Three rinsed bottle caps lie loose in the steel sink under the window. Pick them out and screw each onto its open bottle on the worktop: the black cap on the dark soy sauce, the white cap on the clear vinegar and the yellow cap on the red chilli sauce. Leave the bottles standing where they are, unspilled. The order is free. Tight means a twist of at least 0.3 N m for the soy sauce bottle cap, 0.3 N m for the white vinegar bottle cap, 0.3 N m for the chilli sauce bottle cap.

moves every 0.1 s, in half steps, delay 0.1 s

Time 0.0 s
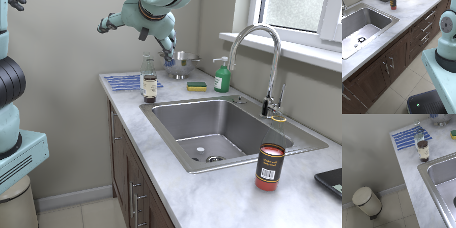C523 R479527434475547584594532511152t500408677i515590678m485590678e420451392 L356510497571559461453498412152t500592677i515409678m485409678e262454449

hold
R500494500 L500494500
R500480500e500482500 L500480500e500482500
R500464500e500464500 L500462500e500464500
R500452500e498454501 L500452500e500454500
R500452500e498456501 L500452500e500456500
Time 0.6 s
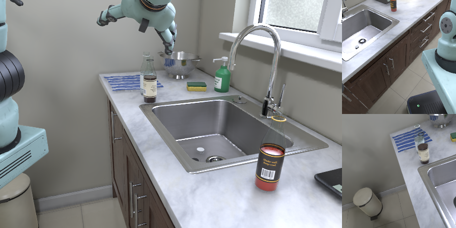C523 R479522434475547584594532511152t500408677i515590678m485590678e420447392 L356505498571559461453498412152t500592677i515409678m485409678e262451449

R500456500e498456501 L500456500e500458500
R500468500e504460499 L500468500e501458502
hold
hold
hold
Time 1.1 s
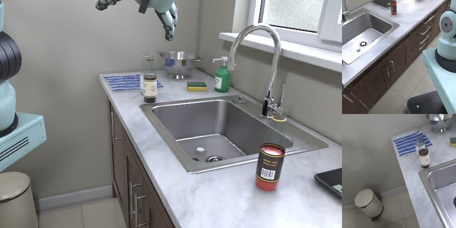C523 R479514434475548584594531511152t500408677i515590678m485590678e421437391 L356497497571559461453498412152t500592677i515409678m485409678e262440449

hold
hold
R506508513497486490500t500502500i500498500m500498500 L517510501501492504500t500498500i500502500m500502500
R513520527492470480500t500505500i500495500m500495500 L539522505504484507500t500494500i500506500m500506500
R523534545490452468500t500508500i500492500m500492500 L561534508506478513500t500491500i500509500m500509500
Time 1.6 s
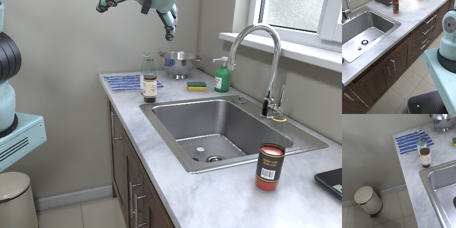C523 R479515435471550582595527517152t500410677i515589678m485589678e421438391 L358498498571560464456497410152t500591677i515411678m485411678e262441449

R529542560489436459500t500510500i500491500m500491500 L573542511507470515500t500490500i500510500m500510500
R534550569492426454500t500510500i500490500m500490500 L579548511508466512500t500490500i500510500m500510500
R535554573494422454500t500509500i500490500m500490500 L583548512509464510500t500492500i500510500m500510500
R535558573498422453500t500507499i500490499m500490499 L583548512509462510500t500494500i500510500m500510500
R533560571500424454500t500505499i500490499m500490499 L581548510509462508500t500494500i500510500m500510500
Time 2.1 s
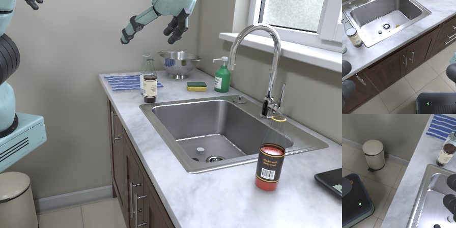C523 R487528451451570552571497570126t500425677i515573679m485573679e439444393 L378510501571570487482500402126t500575677i515427678m485427678e265440450

R531560566503430457500t500506500i500490500m500490500 L574546508510464505500t500494500i500511500m500511500
R529556560505436461500t500507500i500490500m500490500 L568542508509468501500t500493500i500511500m500511500
R525554553504442465500t500508500i500489500m500489500 L563536508508472500500t500493500i500511500m500511500
R523548545504452472500t500508500i500488500m500488500 L555532508508474500500t500492500i500511500m500511500
R521544540505458475500t500508500i500488500m500488500 L548528506508478498500t500492500i500510500m500510500
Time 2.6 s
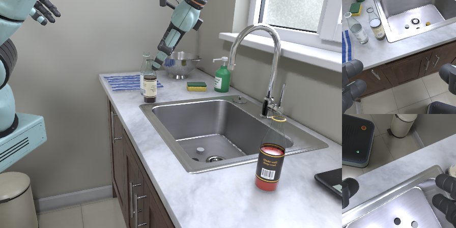C523 R495544467455586525514479597099t500435677i515557678m485557678e456453402 L396521504568572512511506401099t500565677i515444678m485444678e275439455

R520540536505458475500t500509500i500488500m500488500 L544526505506480498500t500491500i500505500m500505500
R517540534504460478500t500509500i500489500m500489500e525520519 L540526506506480498500t500491500i500504500m500504500
R516538531503466482500t500509500i500489500m500489500 L537524505506482498500t500491500
R517536526503468484500t500509500i500495500m500495500 L537522503505484496500t500500499i500503500m500503500
R514532525503468484500t500510500i500495500m500495500 L535522504505484496500t500491499i500510499m500510499
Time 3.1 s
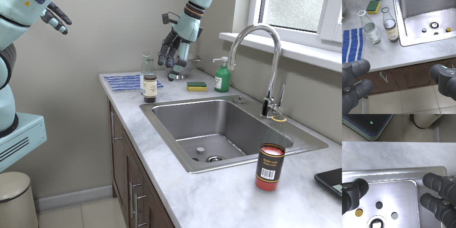C523 R500555475464592514475476594069t500448677i515540678m485540678e463459409 L407528506566570526528510404078t500552677i515452678m485452678e289438454

R513532527503468484500t500510500i500496500m500496500 L533522504505484496500t500498500i500500499m500500499
R515538529503466482500t500511500i500496500m500496500 L537524505505484496500t500495500i500501500m500501500
R518544530503462482500t500504499i500496499m500496499 L544526505506482494500t500501500i500495500m500495500
R518548532503460482500t500512497i500489498m500489498 L546528507506480494500
R520550531502458480500t500502500i500499500m500499500 L548530506508478493500t500501500
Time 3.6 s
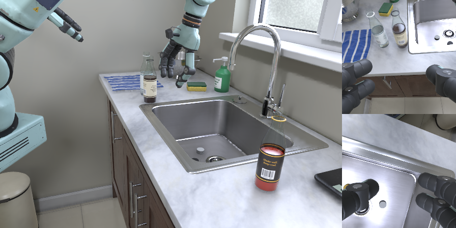C523 R504565483475597506443480580050t500462676i515534678m485534678e468464415 L417535508564566539542512410072t500549677i515454678m485454678e308437444

R523556535504452478500t500505500i500498500m500498500 L552534507508478491500
R526564536504446478500t500497501i500505501m500505501 L559536507509476489500
R526568538502446480500t500498501 L562538510511474488500e618556423
R528572535502450480500 L566540509512476486500e614566429
R529572533503452482500 L566544511512474484500e613578431
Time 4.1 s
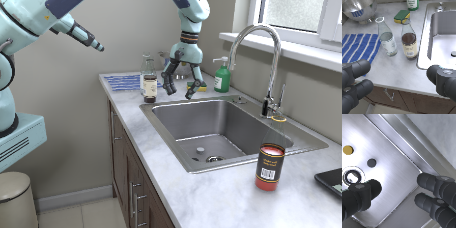C523 R512582492490600501411491545047t500464676i515534678m485534678e473472424 L432543510559558556560514422074t500549677i515452678m485452678e336446426

R532574528500464485500 L567546506512476484500e606586436
R538574522500478492500 L565542507512478484500e595590443
R537574518500488494500 L564544509512478484500e589596449
R538572513501494496500 L564544509511480482500e579600458
R538570513 L562544510511482482500e571602465
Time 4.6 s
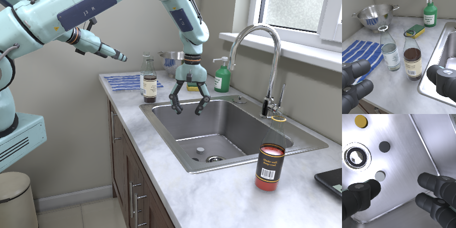C523 R521601498499600499402499522048t500464677i515534678m485534678e480486432 L449554513553543573577511438074t500549677i515452678m485452678e362468411

R538572515 L562542512512482479500e565602480
R538574515 L566546517512482479500e560596504
R540576515 L565548521512484479500e554586531
R535564512 L552542526510488484500e544570539
R526548509 L537532524505494488500
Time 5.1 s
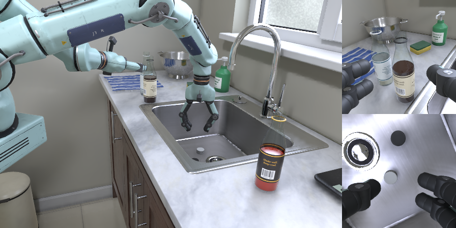C523 R531621502499600499402499522048t500464677i515534678m485534678e486504440 L466565518547526585587502451074t500549677i515452678m485452678e379493409

R514524504 L519516513502498493500
L506504505
hold
L498498501
hold
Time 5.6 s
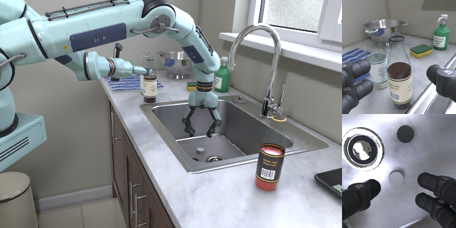C523 R534625503500600500402500522048t500464677i515534678m485534678e487511442 L469568521546523586588500453074t500549677i515452678m485452678e383501413

hold
L500498500
hold
L500498500
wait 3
R495506483500498500500
R488512462500496500500
R481516441
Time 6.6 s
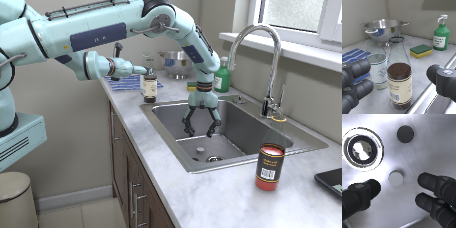C523 R533626502500600500402500521048t500464677i515534678m485534678e487511441 L469568521546523586588500453074t500549677i515452678m485452678e383501413

R477518432500496500500
R480518435500496500500
R484514450
R490508474
hold
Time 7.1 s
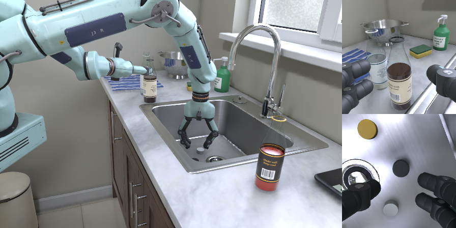C523 R529630486500600500402500518048t500464677i515534678m485534678e489503431 L469568521546523586588500453074t500549677i515452678m485452678e383501413

hold
R501500502
R500502500 L500500500
R500512500 L502508508
R500526500e508524498 L507518515e506508527
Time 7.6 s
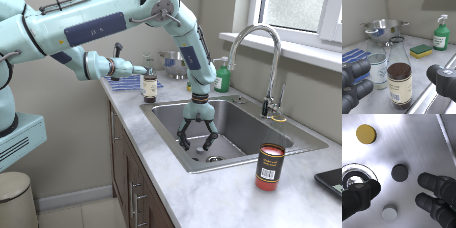C523 R528631485500600500402500518048t500464677i515534678m485534678e489503431 L469568521546523586588500453074t500549677i515452678m485452678e383501413

R501544502e511536501 L512532526e511514547
R500554500e511540507 L517540534e516528550
R500550500 L519548540
R500540500 L519550540
R500530500 L519552540
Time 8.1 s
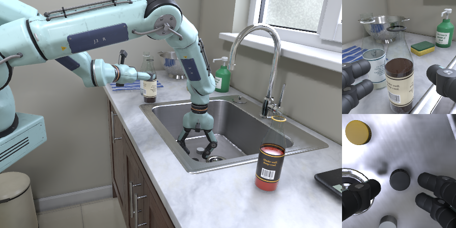C523 R528642486500600500402500518048t500464677i515534678m485534678e491512432 L473576528546523586588500453074t500549677i515452678m485452678e386507423

R500524500 L521550540
R500516500 L521548540
R497512499 L518544536
L513536529
L510526520
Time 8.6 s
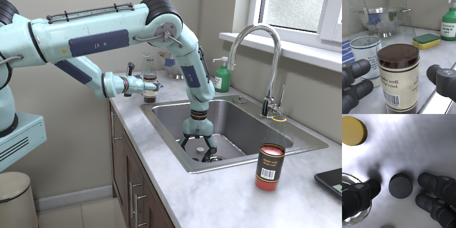C523 R528647486500600500402500518048t500464677i515534678m485534678e492516433 L478589538546523586588500453074t500549677i515452678m485452678e390521435

L507514508
hold
Ri500501501m500501501 L500500500
hold
hold
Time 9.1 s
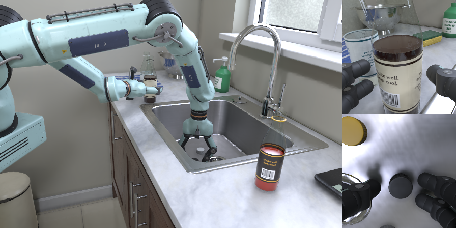C523 R528647486500600500402500518048t500464677i515534678m485534678e492516433 L479593541546522586588500453074t500549677i515452678m485452678e390525439

R497504499
R497500499t500502500i500499501m500499501
R497498499t500505500i500495500m500495500
Rt500505500i500495500m500495500
Rt500505500i500494500m500494500
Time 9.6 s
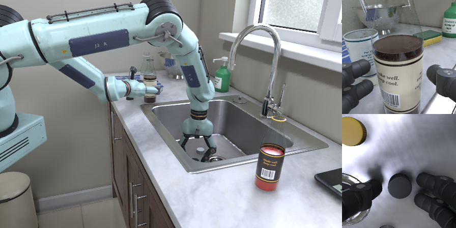C523 R528646485500600500402500518042t500467677i515532678m485532678e492515433 L479593541546523586588500453074t500549677i515452678m485452678e390525438

R500500500500498500500t500505500i500495500m500494500 L500500500
Rt500505500i500495500m500495500
Rt500505500i500494500m500494500
Rt500505500i500495500m500494500
Rt500505500i500494500m500494500
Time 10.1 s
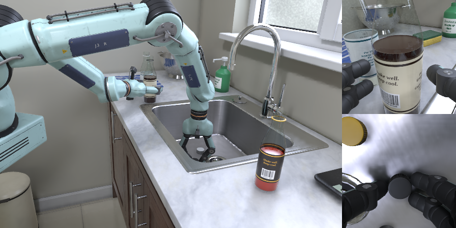C523 R528647485500600500402500517027t500474677i515524678m485523678e492515433 L479593541546523586588500453074t500549677i515452678m485452678e390525438

Rt500500499i500499500m500494500
Rt500501499i500498499m500499499
Rt500509497i500493497m500495498
R500500500t500517495i500488496m500491496
Rt500521492i500484495m500486495
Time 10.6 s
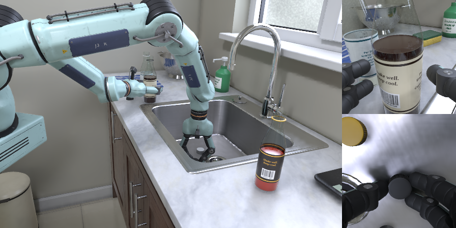C523 R528647485500600500402500517022t500476676i515522678m485519678e492515433 L479593541546523586588500453074t500549677i515452678m485452678e390525438

hold
Ri500483494
Rt500518493
hold
hold
hold
hold
R500498500
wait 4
R500482500
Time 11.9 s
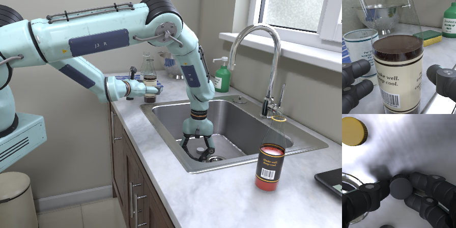C523 R528646485500600500402500517020t500478676i515522678m485518678e492515433 L479593541546523586588500453074t500549677i515452678m485452678e390525438

R497462499
R496436499
R491418499
R486400496
R479392492
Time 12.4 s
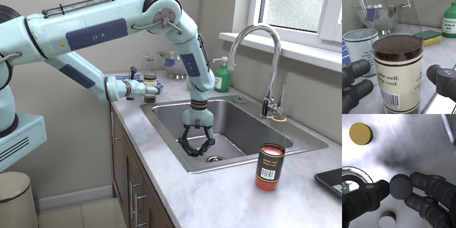C523 R528634485500600500402500517020t500478676i515522678m485518678e490505430 L479593541546523586588500453074t500549677i515452678m485452678e390525439

R474390491
R474390491
R475390493
R473390494
R471392501
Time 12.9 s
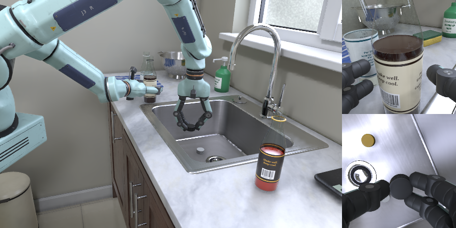C523 R522606483501600500402500517020t500478676i515522678m485518678e482483423 L479593541546523586588500453074t500549677i515452678m485452678e390525439

R470394511
R467398529499498503500e466456492
R463404543498496501500e471468503
R462412558498494501500
R460418567500494500500
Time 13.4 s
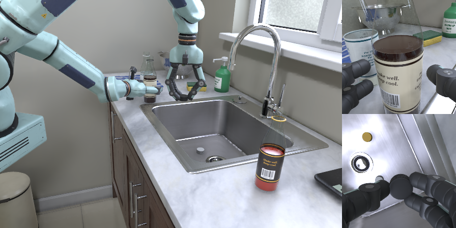C523 R513578488500600500401500516020t500478676i515522678m485518678e472469420 L479593541546523586588500453074t500549677i515452678m485452678e390525439

R460422573501494502500
R460424573501494502500
R459430576500492500500
R458434580500492500500
R453442586498494501500
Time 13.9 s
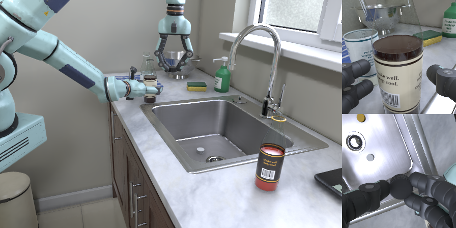C523 R503558506500600500401500510020t500478676i515522678m485518678e466466428 L479593541546523586588500453074t500549677i515452678m485452678e390525438

R450454589500494500500
R450466593500494500500
R448474594500494500500
R448486596500494500500
R451494591500494500500
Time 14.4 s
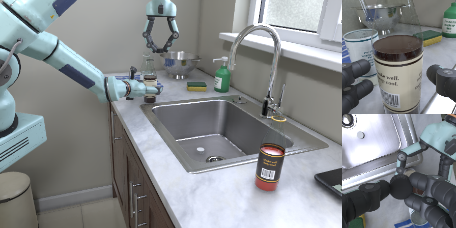C523 R490546530499600500400500504020t500478676i515522678m485518678e461471446 L479593541546523586588500453074t500549677i515452678m485452678e390525438

R462500573502494499500
R472500551
R485498526
hold
hold
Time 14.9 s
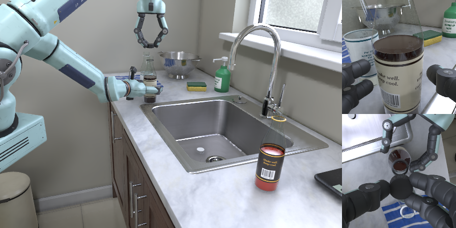C523 R481545547499600500400499500020t500478676i515522678m485518678e456479461 L479593541546523586588500453074t500549677i515452678m485452678e390525438

hold
R501510491
R501520483
R502526480
R502530485
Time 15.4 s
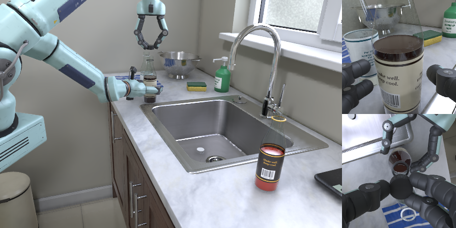C523 R481548545500600500400500501020t500478676i515522678m485518678e457478459 L479593541546523586588500453074t500549677i515452678m485452678e390525439

R500528492
R499522498
R500518500
R499518498
R500516500
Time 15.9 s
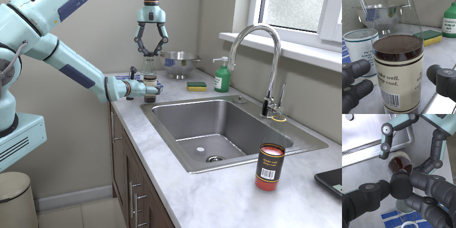C523 R481554543500600500400500501020t500478676i515522678m485518678e459478457 L479593541546523586588500453074t500549677i515452678m485452678e390525439

R500510500
hold
hold
hold
R500506500t500525490i500477491m500482493e506508500 L501500502t500496500i500503500m500503500
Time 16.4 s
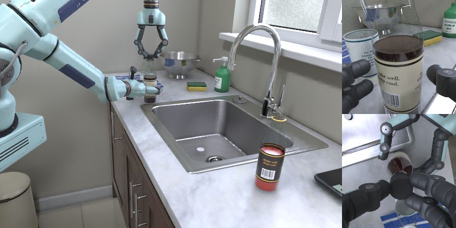C523 R481556543500600501400500501020t500478676i515522678m485518678e459478457 L479593541546523586588500453074t500549677i515452678m485452678e390525438

R500510500499502498500t500526488i500476490m500480492 L503500501t500493500i500507500m500507500
R500512500498522501500t500526488 L503500503t500490500i500510500m500510500
R499512498498544501500 Lt500490500i500511500m500511500
R499512498498566501500 Lt500493499i500505500m500505500
R499512496500578500500 Lt500483496i500512498m500512498
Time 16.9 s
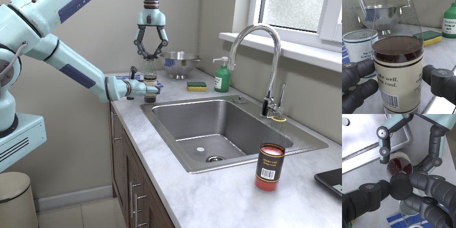C523 R481557543500600500401500516019t500478676i515522677m485518677e460479457 L480593542546523586588500453056t500540677i515462678m485462678e390525439

R499512498500584500500 Lt500480494i500514497m500514497
R497512499498586501500
R497512499498588501500 Lt500482495i500514497m500514497
R497512499498588501500e498498501 Lt500484496i500513497m500513497
R497512499498586501500e500500500 Lt500485497i500512498m500512498
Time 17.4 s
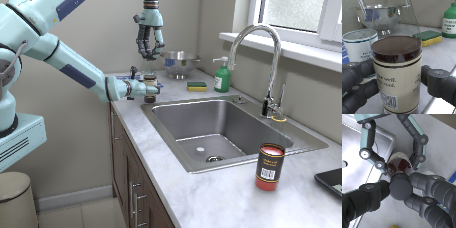C523 R481557543500600501438500579019t500478676i515522677m485518677e457477457 L480593542546523586588500453049t500536676i515465678m485465678e390525439

R497512499498586501500 Lt500486497i500511498m500511498
R497510499500586500500 Lt500487497
R496512501500588500500 Li500510498m500510498
R496512501498588501500 Lt500488497i500509498m500509498
R497510503498590501500 Lt500489498
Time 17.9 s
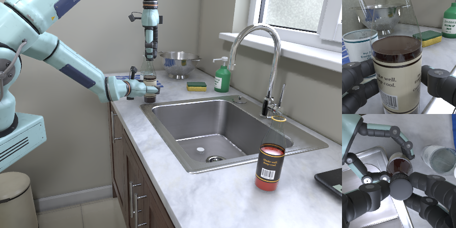C523 R481557542500600501511499599019t500478676i515522677m485518677e456475457 L480593542546523586588500453049t500536676i515465678m485465678e390525439

R497512503500590500500
R497512503500590500500 Lm500508498
R498510501501590502500 Li500508498
R499512503499590503500 Lt500490498
R499512503498590501500e496504508
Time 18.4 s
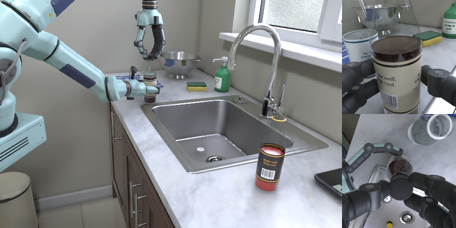C523 R480557543500600501580499560019t500478676i515522677m485518677e453474459 L480593542546523586588500453049t500536676i515464678m485465678e390525439

R497510505500590500500
R499512503500590500500
R499512503500590500500
R501510504500590500500
R501510504501590502500
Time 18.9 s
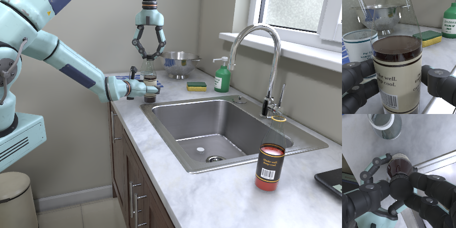C523 R480557543501600500599499484019t500478676i515522677m485518677e450473460 L480593542546523586588500453050t500536676i515464678m485464678e390525439

R501510504501590502500
R501510502498582501500
R501510502498568501500t500525489i500477491m500482493
R501510502500546500500t500512495i500489496m500491497
R503508501t500499500i500499500m500499500
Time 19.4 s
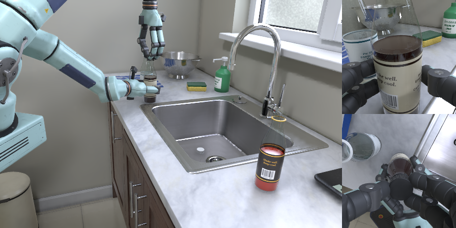C523 R480557543500600500562500421019t500478676i515522677m485518677e447472463 L480593542546523586588500453050t500537677i515465678m485465678e390525439

Ri500501500m500501500
R501504502
R500502500t500501500i500501500m500501500
R500498500t500499500i500501500m500501500
R500496500t500495500i500505500m500506500
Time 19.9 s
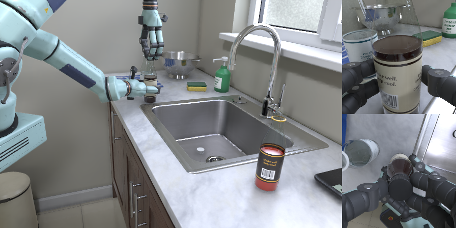C523 R480557543500600500555500416023t500476676i515524678m485520677e446472463 L480593542546523586588500453050t500537677i515465678m485465678e390525439

R501496502t500495500i500504500m500507500
R500496500500490500500m500508500
R498498501500472500500t500498500i500502500m500508500
R498500501500448500500m500504500
R497502499500428500500m500500501
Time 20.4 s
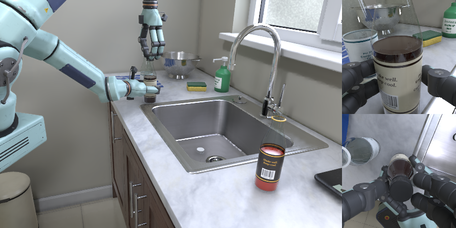C523 R480557543500600500562500421035t500470676i515528678m485529677e447472462 L480593542546523586588500453050t500537677i515465678m485465678e390525439

R499502498501418497500e516500484
R499500498503414497500
R499500496504414499500
R499500496504414499500
R499500498504424499500
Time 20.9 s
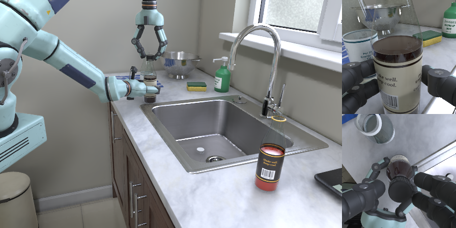C523 R480557543501600502598499482036t500470676i515529678m485529678e450472459 L480593542546523586588500453050t500537677i515465678m485465678e390525439

R500500500504440499500
R501500497502462499500
R499500498
hold
hold
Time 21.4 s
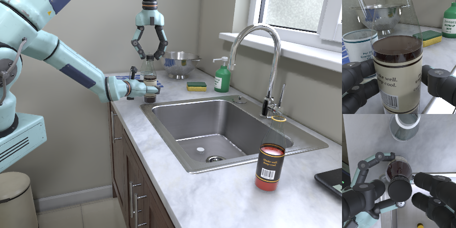C523 R480557543500600505596498528036t500470676i515529678m485529678e452471456 L480593542546523586588500453050t500537677i515465678m485465678e390525439

hold
hold
hold
L500502500
hold
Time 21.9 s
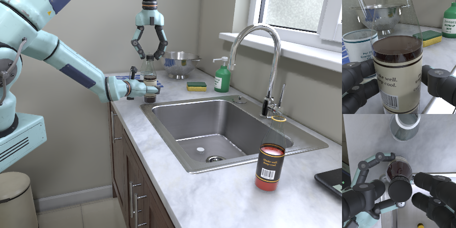C523 R480557543500600505596498527036t500470676i515529678m485529678e452471456 L480593542546523586588500453050t500537677i515465678m485465678e390525439

hold
R500498500t500501500i500498500m500497499
R499496498t500504500i500495500m500495499
Rm500495500
Rt500504500i500496500m500496500
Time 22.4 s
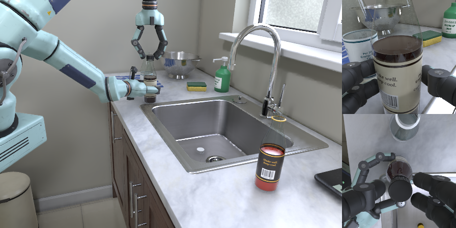C523 R480557543500600505596498527033t500471676i515527678m485527678e452471456 L480593542546522586588500453050t500537677i515465678m485465678e390525439

Rm500499500
Rt500509497i500493498m500494498
Rt500511496i500491497m500491497
Rt500513496i500490497m500489497
R500502500t500521491i500484494m500484494
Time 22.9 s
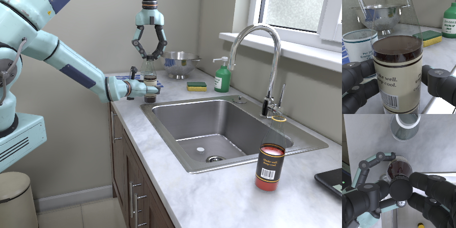C523 R480557542500600505596498527023t500477675i515522677m485522677e452471456 L480593542546522586588500453050t500537677i515465678m485465678e390525439

R500504500t500525489i500481493m500481493
R500506500t500525489i500480493m500480493
R501508502
R501512502500510500500
R501516502500522500500m500480493
